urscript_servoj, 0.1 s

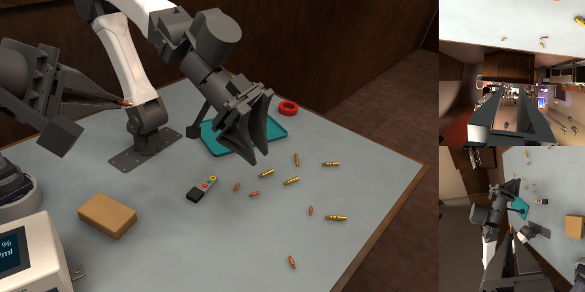R joints 52 -5 90 43 58 -117, 285 79 324, 0 86 -51, 9 -51 -86, 6. L joints 7 -32 136 17 95 -4, 381 281 168, 86 -1 -51, 7 99 11, 30. Camera 584 -111 527, -46 64 -62, 79 62 5
servoj([0.9063, -0.0920, 1.5640, 0.7419, 1.0153, -2.0373]) # right
rq_move(234) # right
servoj([0.1195, -0.5535, 2.3656, 0.2917, 1.6667, -0.0682]) # left
rq_move(151) # left

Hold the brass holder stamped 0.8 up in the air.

rq_move(250) # right
servoj([0.0629, -0.4462, 2.3128, 0.3482, 1.7605, 0.1049]) # left
